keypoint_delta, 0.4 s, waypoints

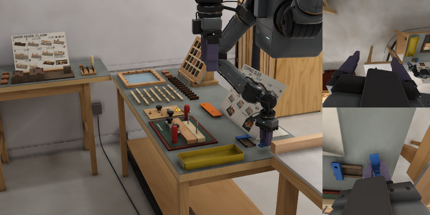R 462 842 1687, 1 100 0, 57 0 -82, 23. L 124 290 1079, 0 100 0, -4 0 100, 94. Base. Camera 883, -1 36 93, 100 2 0

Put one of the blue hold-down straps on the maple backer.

R441489500521500484478500515 L500500500500499500500499500 B500500500
